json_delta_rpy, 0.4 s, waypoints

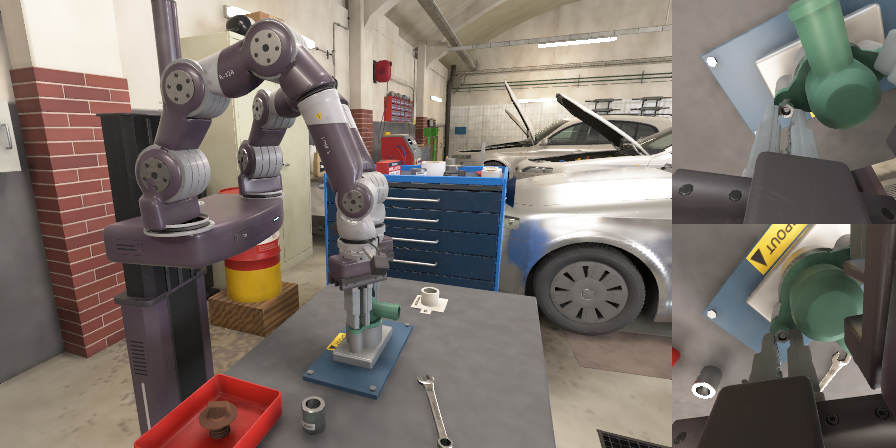R 415 -187 99, 0 0 -100, 71 71 0, 12. L 415 -80 99, 1 -1 -100, -70 -71 0, 12. Base. Camera 545 -829 433, -25 94 -23, 97 25 -2

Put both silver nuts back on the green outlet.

{"right": {"position": {"x": -0.9, "y": -0.2, "z": -3.3}, "rotation": {"roll": -0.1, "pitch": 0.0, "yaw": 0.0}, "grip": 0.01}, "left": {"position": {"x": -0.2, "y": 0.1, "z": -3.6}, "rotation": {"roll": 0.1, "pitch": 0.0, "yaw": 0.0}, "grip": 0.00}}
